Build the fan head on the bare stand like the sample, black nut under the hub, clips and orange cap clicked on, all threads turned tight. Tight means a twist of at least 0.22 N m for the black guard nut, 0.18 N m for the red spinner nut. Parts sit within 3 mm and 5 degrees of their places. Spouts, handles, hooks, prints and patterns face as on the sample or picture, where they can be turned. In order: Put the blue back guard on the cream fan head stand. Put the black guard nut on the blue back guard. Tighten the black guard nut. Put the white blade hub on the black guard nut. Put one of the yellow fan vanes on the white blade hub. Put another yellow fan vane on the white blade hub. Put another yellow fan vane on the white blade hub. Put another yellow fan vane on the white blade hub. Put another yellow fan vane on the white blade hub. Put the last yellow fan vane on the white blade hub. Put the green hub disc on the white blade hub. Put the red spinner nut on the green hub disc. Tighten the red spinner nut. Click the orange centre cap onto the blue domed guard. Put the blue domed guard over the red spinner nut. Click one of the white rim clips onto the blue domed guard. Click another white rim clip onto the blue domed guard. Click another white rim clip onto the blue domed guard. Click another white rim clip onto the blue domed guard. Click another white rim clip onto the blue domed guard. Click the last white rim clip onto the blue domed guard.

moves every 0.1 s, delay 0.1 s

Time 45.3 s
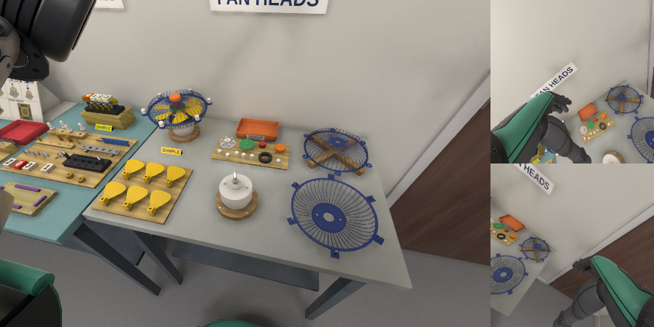C546 R602508293499600501523499597096t515488623i521606624m504606625r487607622l472604602e615501197 L519495348500600500477500403085t515512623i518395624m504429617r487424620l473412608e451503310 E513542

Li498500500m502517470l505537455
Lm501504488l501510466
Lm500501494l500500486
Li500501500m500500495r500499495l500499494
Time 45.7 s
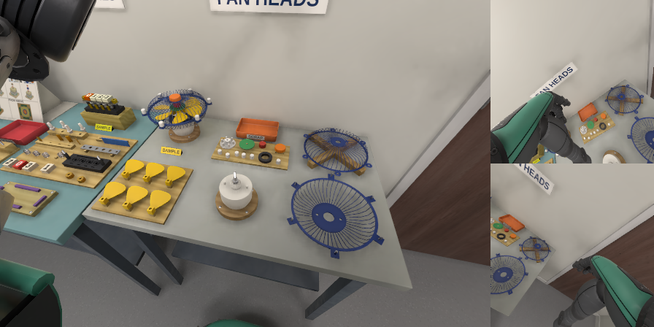C546 R602508293499600501523499597096t515488623i521606624m504606625r487607622l472604602e615501197 L519495348500600500477500403071t515512623i515395624m506457579r490461571l479462566e451503310 E513542

R497505501500499500500t500506501i500494501m500494500r500494500l500496502 L495504500t500494501i500506501
R493512504500498500500t500511501i500489501m500488500r500488500l500491504 L487511500500501500500t500489501i500511501e479505503
R487523508500496500500t500511501i500488501m500488500r500488500 L476520501500503500500t500488501i500514501e462507503
R480533511500494500500t500512500i500488500m500488500r500488500 L465528501500504500500t500487500i500513500e447509500
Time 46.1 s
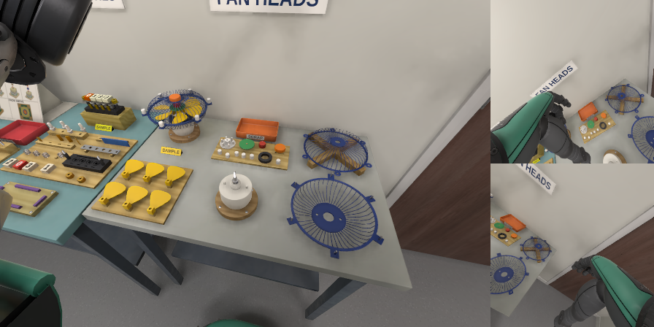C546 R601512294499600501521499598086t515496624i521596626m504597625r488598622l472598605e616503198 L515498348500600501475501403058t515504624i515404625m506457574r490460566l479461560e442505311 E513542

R476540514500493500500t500512500i500489500m500488500r500488500l501495503 L458534502499505500500t500493500i500506500e439512495
R475544515500492500500t500512500i500489500m500488500r500488500l501490503 L455537501499505500500t500494500i500504500e439518491
R475546514500492500500t500512500i500489500m500488500r500488500l501485502 L456538501499505500500t500495500i500505500e446526490
R475546514500492500500t500511500i500489500m500488500r500488500l500485501 L456538501499505500500t500488500i500513500m500500498r500500498l500500498e450528486
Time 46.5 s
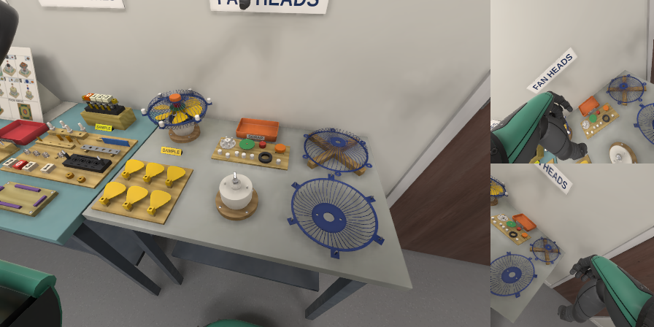C546 R591530301500600500511500599057t515511624i521582626m504582625r488582622l473588609e620508201 L497513349500600501469501405043t515494624i515414625m506457574r490460566l479461560e417513308 E513542

R475545514500492500500t500510500i500489500m500489500r500489500l500488500 L456537501499505500500t500497500i500503500m500500501r500500499l500500499
R475545514500492501500t500508500i500494500m500495500r500495500l500495500 L456538501499506500500t500502500i500496500m500500501r500500501
R475545515501492501500t500502500i500496500m500496500r500497500l500496500 L456537501500506500500r500500501l500500501
R475545515501492500500t500503500m500498500 L455537501500505500500
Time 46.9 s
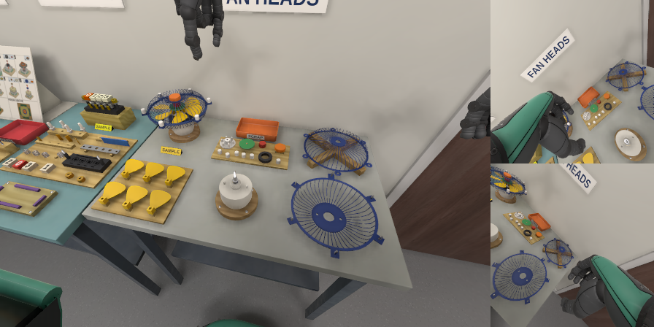C546 R581547306500600500500500600034t515522625i521571626m504571625r488571622l473574609e620506206 L481528349500600500462500408036t515489624i515419625m506457574r490460565l478461559e401522301 E513542

R476545515500492500500t500506499i500495499m500497499l500498500 L455538501500505500500
R476545515500492500500t500502500i500500499m500499500 L455538501500505500500
R476544515501493500500i500501500m500501500 L456538501499505500500
R477542514501493500500m500501500 L456537501499505500500
